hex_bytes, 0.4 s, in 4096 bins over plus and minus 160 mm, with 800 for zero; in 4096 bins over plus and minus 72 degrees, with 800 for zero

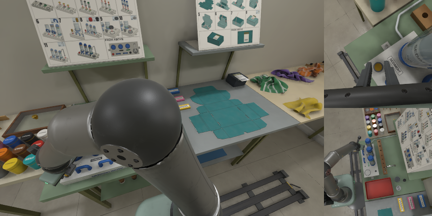R -400 536 186, -43 90 10, 23 0 97, 26. Base. Camera 603, 0 69 73, 100 0 0

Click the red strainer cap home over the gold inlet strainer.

76090C3F97E6803833BD2800800800
